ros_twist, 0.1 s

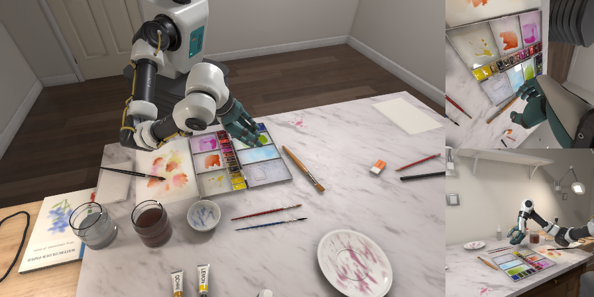R 542 -317 123, 77 18 -61, -60 52 -61, 36, tips 15 21 124, 21 72 126, 4 73 126, -12 73 122, -27 75 109. Camera 747 -755 577, -41 58 -70, 84 54 -5

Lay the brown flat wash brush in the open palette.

twist: {linear: {x: 0.056, y: 0.016, z: -0.017}, angular: {x: 0.33, y: 0.33, z: -0.63}}
gripper: {position: 0.036}
thumb: {thumb_x: 0.000, thumb_y: 0.000, thumb_z: 0.000}
index: {index_x: 0.000, index_y: 0.000, index_z: 0.000}
middle: {middle_x: 0.000, middle_y: 0.000, middle_z: 0.000}
ring: {ring_x: 0.000, ring_y: 0.000, ring_z: 0.000}
little: {little_x: 0.000, little_y: 0.000, little_z: 0.000}
